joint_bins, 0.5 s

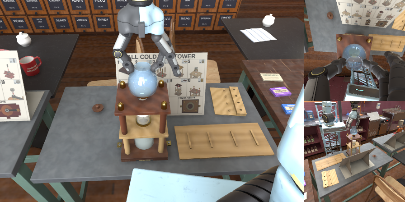R joints -34 3 -1 124 0 54 112, 447 255 418, -1 0 -100, 19 -98 0, 44, tips 0 -35 176, 30 95 176, 0 32 178, -30 97 176. Torso joints 542. Camera -33 167 765, 70 9 -71, 13 -99 1

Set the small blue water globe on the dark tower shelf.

128 128 128 129 127 126 129 49 128 128 128 128 128 128 128 128 128 128 128 128 128
